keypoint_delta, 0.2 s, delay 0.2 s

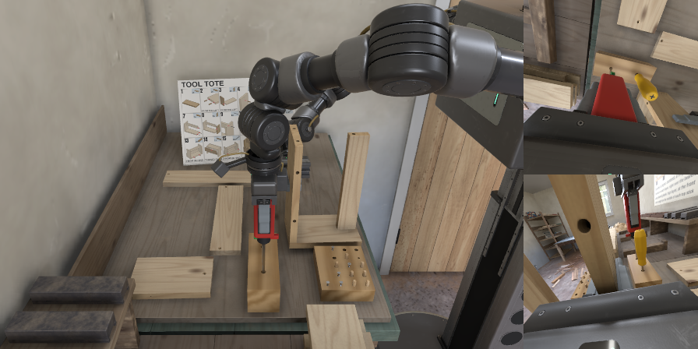R 84 552 881, 5 0 -100, -100 0 -5, 18. L 9 507 679, 2 100 0, -1 0 100, 42. Base. Camera 741, 0 51 86, 100 -1 0

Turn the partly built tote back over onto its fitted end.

R500513500483501499518502500 L501538499499500491499500511
